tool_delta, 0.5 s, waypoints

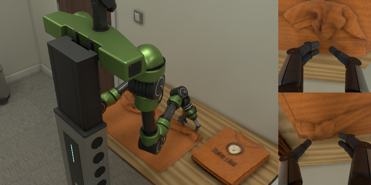R 293 1272 1466, 14 97 18, -69 -4 72, 70, tips 0 -43 146, 12 44 147, -12 44 147. L -14 1276 1751, 9 99 4, -68 3 73, 24, tips 0 20 144, 12 -21 146, -12 -21 146. Base. Camera 2109, 0 58 82, 100 0 0

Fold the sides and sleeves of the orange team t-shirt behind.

R504500530499497499505t500497500i500502500m500502500 L495501528501499500507t500505502i500498501m500498500 B500500500
